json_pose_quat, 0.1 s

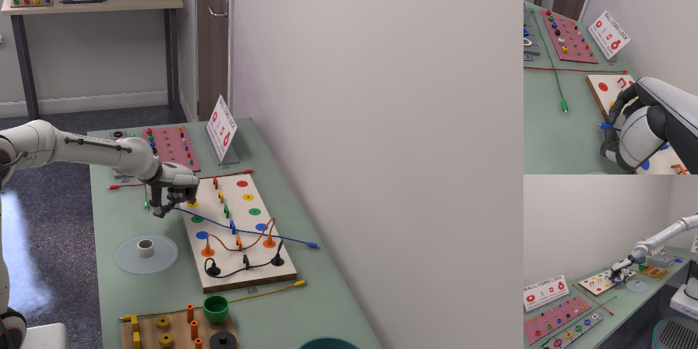R 473 422 43, 4 6 -100, 78 63 7, 0, tips 25 52 154, 29 78 156, 9 64 89, -14 60 80, -31 60 72. Base. Camera 309 -915 1002, 25 81 -53, 96 -27 4
{"arm": {"position": [0.473, 0.422, 0.043], "rotation": [0.006, 0.430, 0.902, 0.033], "gripper": 0.000, "thumb": [0.025, 0.052, 0.154], "index": [0.029, 0.078, 0.156], "middle": [0.009, 0.064, 0.089], "ring": [-0.014, 0.060, 0.080], "little": [-0.031, 0.060, 0.072]}, "base": [0.000, 0.000, 0.000]}

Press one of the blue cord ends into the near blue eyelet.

{"arm": {"position": [0.477, 0.417, 0.046], "rotation": [0.028, 0.453, 0.891, 0.019], "thumb": [0.027, 0.066, 0.148], "index": [0.029, 0.065, 0.149], "ring": [-0.014, 0.060, 0.079], "little": [-0.030, 0.059, 0.072]}, "base": [0.000, 0.000, 0.001]}
